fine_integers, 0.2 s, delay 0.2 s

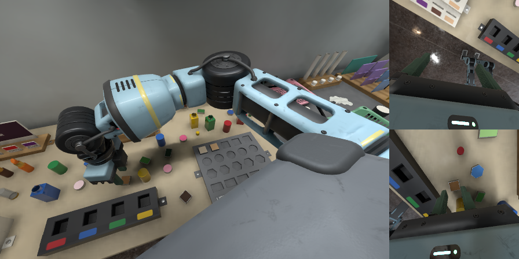R 467 51 833, 0 1 -100, 88 -47 -1, 33. L 335 369 978, 0 0 -100, 0 -100 0, 110. Base. Head -32 50. Camera 194 -41 1262, 55 -34 -77, -53 -85 0
46674,5111,83334,-26800,-16177,-129,3255,33481,36947,97806,31416,16,7,11000,0,0,0,-5594,8722

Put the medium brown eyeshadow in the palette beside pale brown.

46801,5108,80786,-26729,-16287,-122,3955,33487,36947,97795,31415,16,2,11000,-22,-11,-1,-5590,8721
